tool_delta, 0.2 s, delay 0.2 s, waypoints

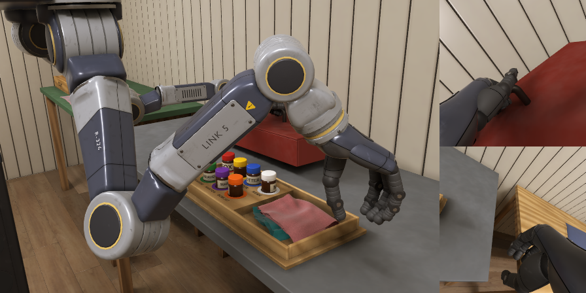R 180 271 514, 0 100 1, 99 0 17, 26, tips 15 26 124, 21 67 125, 4 68 126, -12 68 121, -28 70 109. L 186 364 1328, 46 88 10, -80 46 -39, 0, tips 61 -98 79, 22 -53 77, 5 -53 80, -12 -50 76, -30 -52 78. Base. Camera 474, -1 32 95, 100 4 0

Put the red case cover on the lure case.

R500499500500500500501t500500500m500500500r500500500l500500500 L537495440500500499500t499500500i500500500m499500501r500500501l500499500 B500500500
